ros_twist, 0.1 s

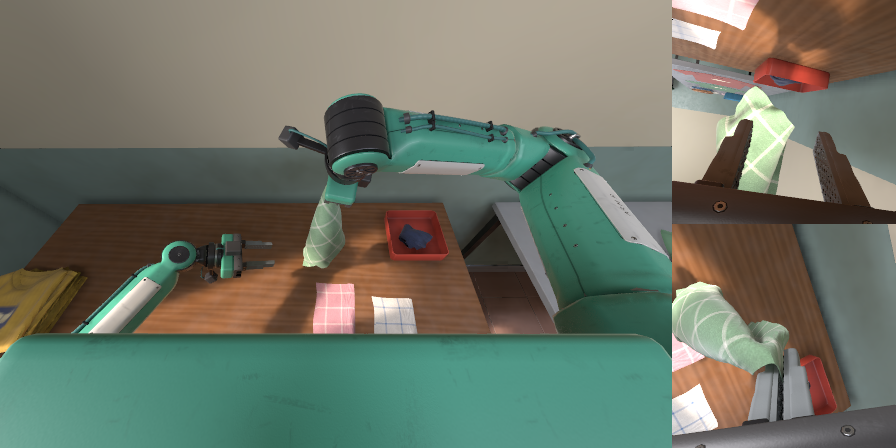R 466 -3 1196, 48 9 -87, 87 -17 46, 2. L 433 194 959, 25 -88 -41, 96 27 0, 50. Base. Head 0 54. Camera 127 2 1538, 58 0 -81, 0 -100 0

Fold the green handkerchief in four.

right_twist: {linear: {x: 0.000, y: 0.000, z: 0.000}, angular: {x: 0.00, y: 0.00, z: 0.00}}
right_gripper: {position: 0.000}
left_twist: {linear: {x: 0.000, y: 0.000, z: 0.000}, angular: {x: 0.00, y: 0.00, z: 0.00}}
left_gripper: {position: 0.050}
cmd_vel: {linear: {x: 0.000, y: 0.000}, angular: {z: 0.00}}
head: {pan: 0.00, tilt: 0.00}
